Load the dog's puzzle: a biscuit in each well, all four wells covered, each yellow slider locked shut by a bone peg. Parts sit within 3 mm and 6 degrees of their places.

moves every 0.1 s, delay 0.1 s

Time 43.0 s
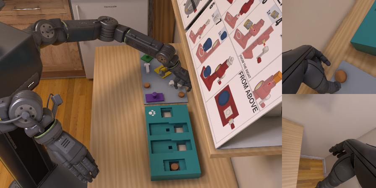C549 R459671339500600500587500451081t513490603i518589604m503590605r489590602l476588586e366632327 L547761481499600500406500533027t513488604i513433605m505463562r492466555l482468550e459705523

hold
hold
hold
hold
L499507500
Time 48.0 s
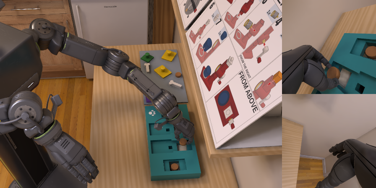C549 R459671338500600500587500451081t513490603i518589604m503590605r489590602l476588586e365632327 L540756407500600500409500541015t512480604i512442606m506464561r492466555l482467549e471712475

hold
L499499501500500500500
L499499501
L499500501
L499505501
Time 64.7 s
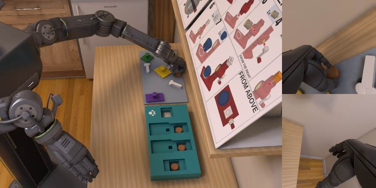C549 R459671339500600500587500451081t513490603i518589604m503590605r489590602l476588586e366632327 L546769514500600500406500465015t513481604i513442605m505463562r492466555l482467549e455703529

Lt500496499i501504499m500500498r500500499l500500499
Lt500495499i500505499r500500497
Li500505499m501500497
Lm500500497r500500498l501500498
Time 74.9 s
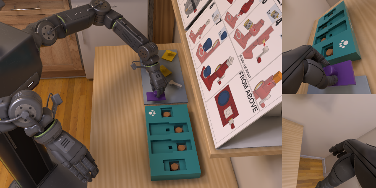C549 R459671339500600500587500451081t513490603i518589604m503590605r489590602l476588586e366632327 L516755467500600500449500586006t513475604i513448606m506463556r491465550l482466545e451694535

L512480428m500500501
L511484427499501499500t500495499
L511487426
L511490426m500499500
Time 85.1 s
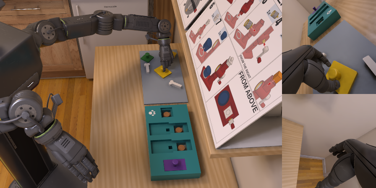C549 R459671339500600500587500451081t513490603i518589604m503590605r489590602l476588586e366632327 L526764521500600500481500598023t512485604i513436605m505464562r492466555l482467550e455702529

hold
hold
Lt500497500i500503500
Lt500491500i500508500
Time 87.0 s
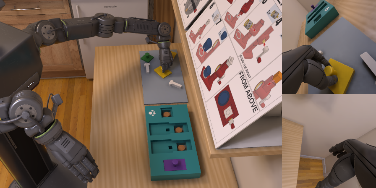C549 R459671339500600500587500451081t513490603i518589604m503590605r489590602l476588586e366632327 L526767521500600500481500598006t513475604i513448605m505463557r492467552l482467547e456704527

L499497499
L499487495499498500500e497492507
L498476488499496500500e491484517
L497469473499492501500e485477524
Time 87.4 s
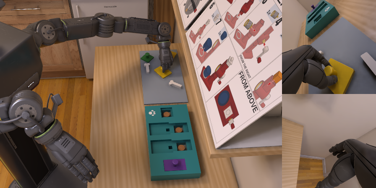C549 R459671339500600500587500451081t513490603i518589604m503590605r489590602l476588586e366632327 L527765520500600500480500598006t513474604i513448605m505463556r492466550l482466545e455702530

L495468456499488502500
L493471442498486502500
L492474434497484502500
L492478430496484502500
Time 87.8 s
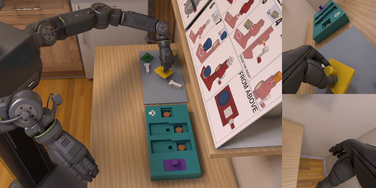C549 R459671339500600500587500451081t513490603i518589604m503590605r489590602l476588586e366632327 L526756507498600500468500595006t513474604i513448605m505463556r492466550l482466545e450694537

L493481428496484502500
L494483428496484501500
L494485428496484501500
L494486428496484500500
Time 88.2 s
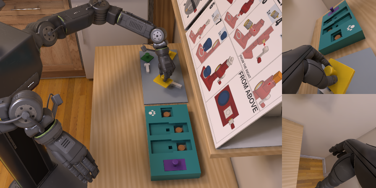C549 R459671339500600500587500451081t513490603i518589604m503590605r489590602l476588586e366632327 L524751485496600496452501588006t513474604i513448605m505463556r492466550l482466545e450693537

L493488427496484501500
L494489427496483500500
L494490427496483501500
L494491428496483500500
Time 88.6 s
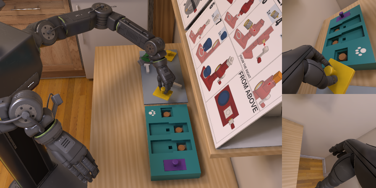C549 R459671339500600500587500451081t513490603i518589604m503590605r489590602l476588586e366632327 L523748462496600492437503578006t513474604i513448605m505463556r492466550l482466545e455699531

L494493428496483500500
L494495428496483500500
L494497428497484500500
L494500428497484500500e519527446
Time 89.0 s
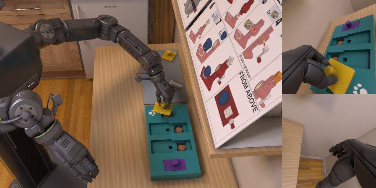C549 R459671339500600500587500451081t513490603i518589604m503590605r489590602l476588586e366632327 L521746442497599489426505567006t513474604i513448605m505463556r492466550l482466545e459705522

L494502429497484500500e517525442
L494508431497484499500e513525441
L494513436497484499500
L494517450497487499500
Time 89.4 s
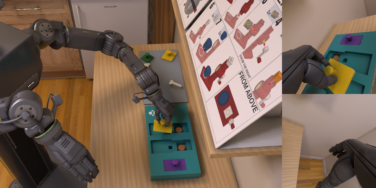C549 R459671338500600500587500451081t513490603i518589604m503590605r489590602l476588586e366632327 L520747420498599485415506553006t513474604i513448605m505463556r492466550l482466545e465714505

L495520466498490499500
L497516482498493500500
hold
hold
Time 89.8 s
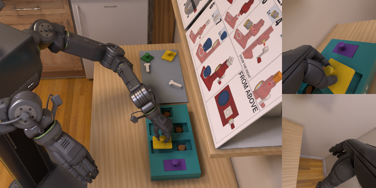C549 R459671338500600500587500451081t513490603i518589604m503590605r489590602l476588586e365632327 L519753406501599483410508542006t513474604i513448605m505464556r492466550l482466545e465720492

L499501500500500499500
hold
hold
L499499500500500500500
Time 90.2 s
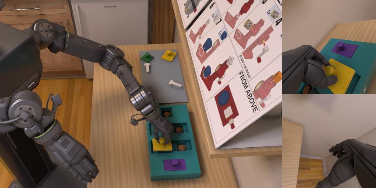C549 R459671338500600500587500451081t513490603i518589604m503590605r489590602l476588586e365632327 L519754405501598482409508541006t513474604i513448605m505464556r492466550l482466545e465721492

L498501501500499500500
L498503501499498500500
L498505501
L499506502
L499507502
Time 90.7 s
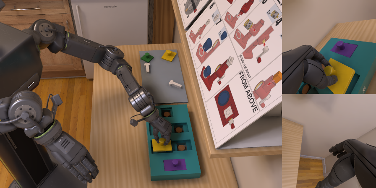C549 R459671338500600500587500451081t513490603i518589604m503590605r489590602l476588586e365633327 L519755405501598482408509539006t513474604i513448605m505464556r492466550l482466545e465721492

L499507502
L498507502
L499507500504500501500
L499506499508500501500
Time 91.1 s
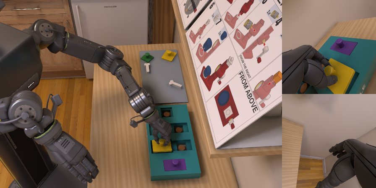C549 R459671338500600500587500451081t513490603i518589604m503590605r489590602l476588586e365632327 L519758406502598482408509539006t513474604i513448605m505464556r492466550l482466545e464722492

L500506497512500501500
L499506495514500501500
L499504496512500500500
L499501498508500500500t501494499m500499499r500499499
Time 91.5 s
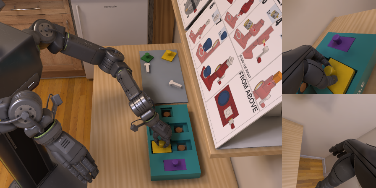C549 R459671338500600500587500451081t513490603i518589604m503590605r489590602l476588586e365632327 L519760405500600492408503540006t513474604i513447605m505464556r492466550l482466545e465722487

hold
hold
hold
hold
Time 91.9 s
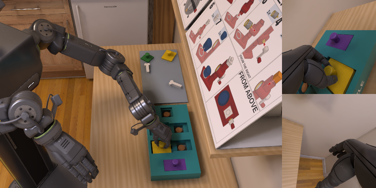C549 R459671338500600500587500451081t513490603i518589604m503590605r489590602l476588586e365632327 L519761405500600499408500540006t513474604i513447605m505463555r492465550l482466545e466721484

hold
hold
L499500500
L500500501
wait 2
L510500502
L521500502
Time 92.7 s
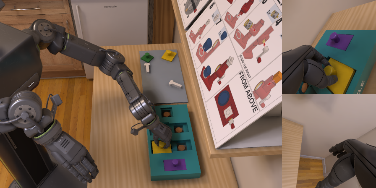C549 R459671338500600500587500451081t513490603i518589604m503590605r489590602l476588586e365633327 L520761405500600499408500540006t513474604i513447605m505462555r492465550l482466545e466721484

L532500503
L537500503
L538500503
L536499503
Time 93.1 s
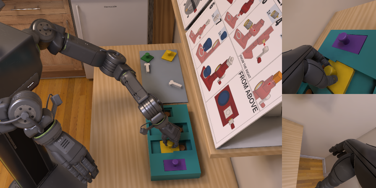C549 R459671338500600500587500451081t513490603i518589604m503590605r489590602l476588586e365633327 L529761406500600499408500540006t513474604i513447605m505462555r492465550l482466545e467719481

L530499503
L523499503
L514499502
Lt501495499i500504500
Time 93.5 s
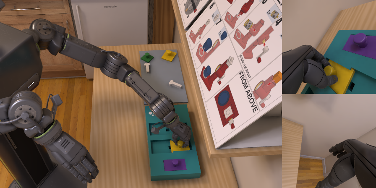C549 R459671338500600500587500451081t513490603i518589604m503590605r489590602l476588586e365632327 L538761406500600499408500540006t513474605i513448605m505462555r492465550l482466545e469716476

Lt500498500i500501500
Lt500501500i500499500
Lt500502500
Lt500502500i500498500
Lt500503500i500498500
Lt500506500i500494500m500500501r500500501l500500501
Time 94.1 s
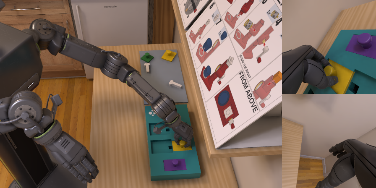C549 R459671338500600500587500451081t513490603i518589604m503590605r489590602l476588586e365632327 L540761406500600499408500540009t513476605i513446605m505463555r492465550l482466545e470715475

Lt500507500i500494500m500501503l500501502
Li500495500m500500505r500500502
Li500497500m500500505l501501502
Lm500500504r500500502l501501502
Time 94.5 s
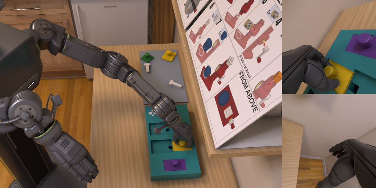C549 R459671338500600500587500451081t513490603i518589604m503590605r489590602l476588586e365632327 L540761406500600499408500540019t513483605i513439605m505463560r492465551l482467547e470715475

Ll500500501
Lr500500502l500500502
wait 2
L499489501r500501501
L499479501
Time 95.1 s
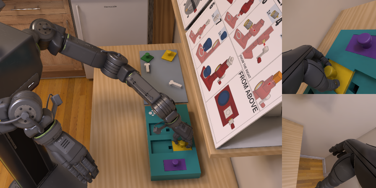C549 R459671338500600500587500451081t513490603i518589604m503590605r489590602l476588586e365632327 L540761406500600499408500540020t513483605i513438605m505463562r492465554l482467550e470715475

L499472501
L499473500r500501501e506487501
L499481501
hold
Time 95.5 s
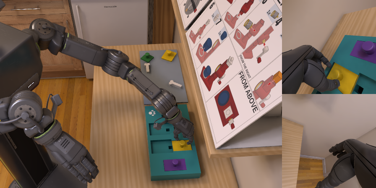C549 R459671338500600500587500451081t513490603i518589604m503590605r489590602l476588586e365632327 L540753406500600499408501540020t513483605i513438605m505463562r492466555l482467550e471712476

hold
L499498500
hold
hold
Le498504495
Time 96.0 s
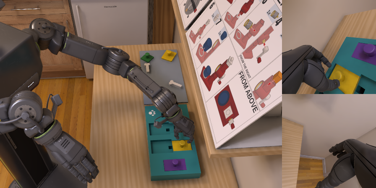C549 R459671338500600500587500451081t513490603i518589604m503590605r489590602l476588586e365632327 L540752406500600499408500540020t513483605i513438605m505463562r492466555l482467550e471711476

Le494511491
Le490518487
L499499501e488521483
Le486521481
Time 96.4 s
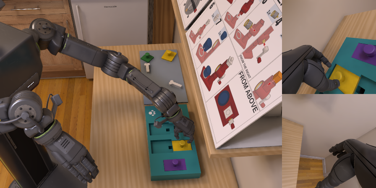C549 R459671338500600500587500451081t513490603i518589604m503590605r489590602l476588586e365632327 L540751406500600499408500540020t513483605i513438605m505463562r492466555l482467550e470714475

Le487518482
hold
hold
hold
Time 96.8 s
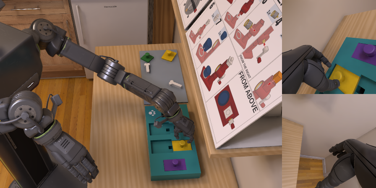C549 R459671338500600500587500451081t513490603i518589604m503590605r489590602l476588586e365632327 L540751406500600499408500540020t513483605i513438605m505463562r492466555l482467550e466720469

hold
hold
L499499515500498500500t500502500i500498500
L498500531500495500500
L498500551500492500500
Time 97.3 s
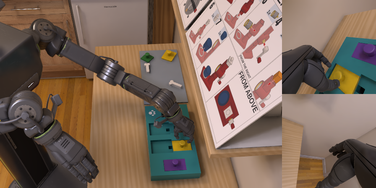C549 R459671338500600500587500451081t513490603i518589604m503590605r489590602l476588586e365632327 L540751408500600499408500539021t513484605i513437605m505463562r492466555l482467550e465721472

L497501564500490500500
L498501572500490500500
L497501576500489500500
L498501577501489500500
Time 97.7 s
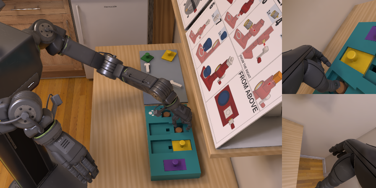C549 R459671338500600500587500451081t513490603i518589604m503590605r489590602l476588586e365632327 L539752428500600499404501529023t513485605i513436605m505463562r492466555l482467550e462725488

L498500577501488500500e488496555
L497501577501488500500e488489557
L497500577500488501500e486486556
L497501576500489501500
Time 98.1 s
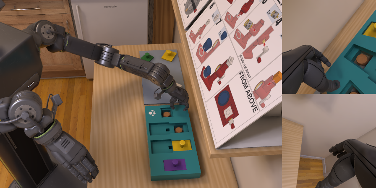C549 R459671338500600500587500451081t513490603i518589604m503590605r489590602l476588586e365632327 L539752449501600499402501518023t513485605i513436605m505463562r492466555l482467550e459725502

L497501576500489500500
L497501576501489500500
L497501576501488500500
L498501577501488500500
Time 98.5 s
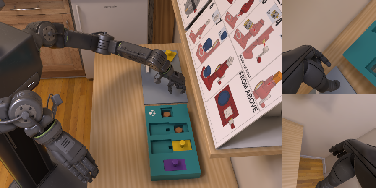C549 R459671339500600500587500451081t513490603i518589604m503590605r489590602l476588586e365632327 L538753473500600499400500506023t513485605i513436605m505463562r492466555l482467550e453721518

L497501576501488500500
L497501576501488500500
L497501576501488500500
L497502576501488500500
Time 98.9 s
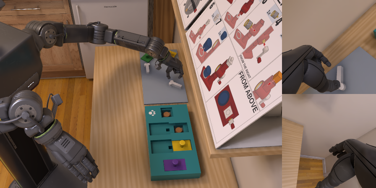C549 R459671339500600500587500451081t513490603i518589604m503590605r489590602l476588586e366632327 L538754498500600499400500493023t513485605i513436605m505463562r492466555l482467550e446715530

L497502576500488500500
L497503576500489500500
L497503576501488500500
L497504575501489500500
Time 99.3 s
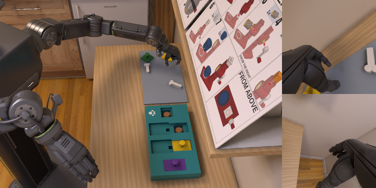C549 R459671339500600500587500451081t513490603i518589604m503590605r489590602l476588586e366632327 L537755522500600499402500480023t513485605i513436605m505463562r492466555l482467550e441710537

L497505571501489500500
L497507560501490500500
L497507546501492500500
L497506529
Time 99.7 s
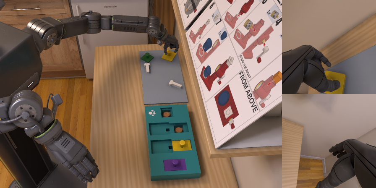C549 R459671339500600500587500451081t513490603i518589604m503590605r489590602l476588586e366632327 L537757544500600499405500469023t513485605i513436605m505463562r492466555l482467550e439708539

hold
hold
hold
hold
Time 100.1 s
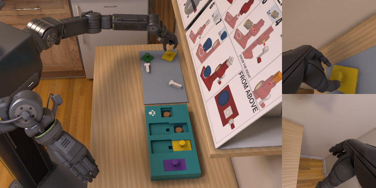C549 R459671339500600500587500451081t513490603i518589604m503590605r489590602l476588586e366632327 L537759552500600499406500465023t513485605i513436605m505463562r492466555l482467550e440708539

hold
hold
hold
L498498499
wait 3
L499507499
L498516499
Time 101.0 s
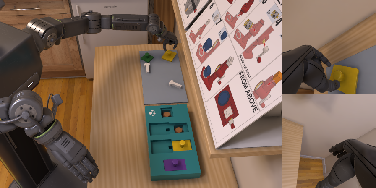C549 R459671339500600500587500451081t513490603i518589604m503590605r489590602l476588586e366632327 L537759552500600500406500465023t513485605i513436605m505463562r492466555l482467550e440708539

L498522499
L498522499
L498516499
hold
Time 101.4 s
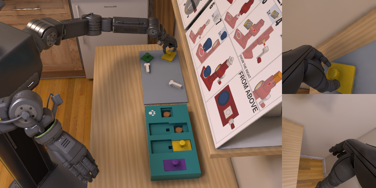C549 R459671339500600500587500451081t513490603i518589604m503590605r489590602l476588586e366632327 L537765551500600500406500465023t513485605i513436605m505463562r492466555l482467550e440711537

hold
Lt500496500i499502500
Lt500490500i499508500
L499499500t500495500i500506500
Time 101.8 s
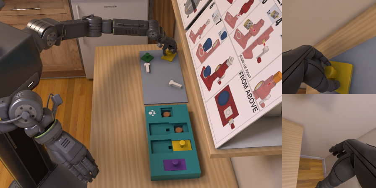C549 R459671339500600500587500451081t513490603i518589604m503590605r489590602l476588586e366632327 L536767551500600500406500465021t513484605i513437605m505463562r492466555l482467550e440712536

Lt500493499i501506499m500500499r500500499l500500499
Lt500498500i500502500m500500501r499500500l500499500
Lt500496500i500504500l500500501
Lt500497500m500500501r500500501l500500501
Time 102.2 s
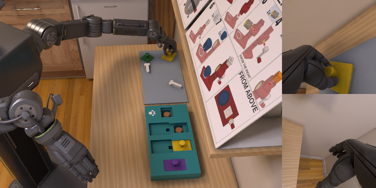C549 R459671339500600500587500451081t513490603i518589604m503590605r489590602l476588586e366632327 L537767551500600500406500465011t513477604i513444605m506463562r492466555l482467549e441712536

Lt500499500i500501500
Lt500494499i500506499m500500498r500500499l500500499
Li501506498m500500497r500500497l501500498
Lt500494498
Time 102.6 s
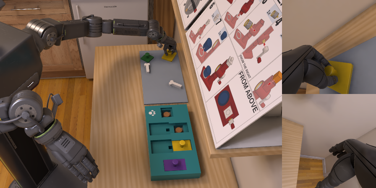C549 R459671339500600500587500451081t513490603i518589604m503590605r489590602l476588586e366632327 L537767551500600500406500465007t513474605i513446605m506463562r492466555l482467550e441712536

Lt501494498i501506498m500500497l501500498
Lm500500497r500500498l500500498
Lr500500498l500500498
Lm500500498r500500498
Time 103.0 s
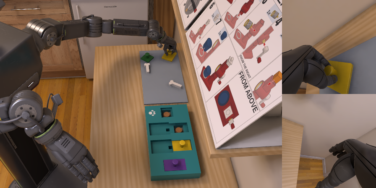C549 R459671339500600500587500451081t513490603i518589604m503590605r489590602l476588586e366632327 L537767551500600500406500465006t513473604i513447605m506463558r492467553l482467548e441712536

hold
Lt500494499i501506499m500500498r500499499l500499499
L498497499
L497488495500502499500
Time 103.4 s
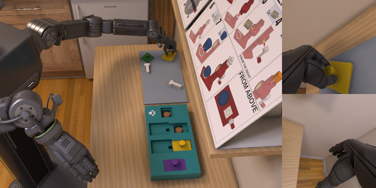C549 R459671339500600500587500451081t513490603i518589604m503590605r489590602l476588586e366632327 L537767551500600500406500465006t513473604i513447605m506463556r492466551l482467546e441712536

L496477488500504499500e494489510
L494470472499508499500r500499499l500500499e490487513
L492468456499512498500
L489472443499515498500
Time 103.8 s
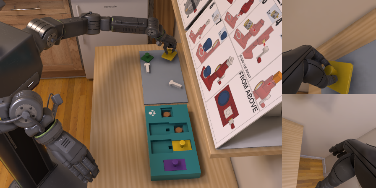C549 R459671339500600500587500451081t513490603i518589604m503590605r489590602l476588586e366632327 L536761547501600500405501470006t513473604i513447605m506463555r492465550l482466545e439709539

L488475436498516498500
L487479433498516498500
L487482431498516498500
L487484430497516498500
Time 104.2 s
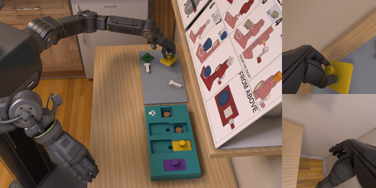C549 R459671339500600500587500451081t513490603i518589604m503590605r489590602l476588586e366632327 L533753527503600498401503486006t513473604i513447605m506463555r492465549l482466545e435709541

L487486430497517498500
L487488430497517499500e509498496
L488489429497517499500e513497494
L487490429497517499500
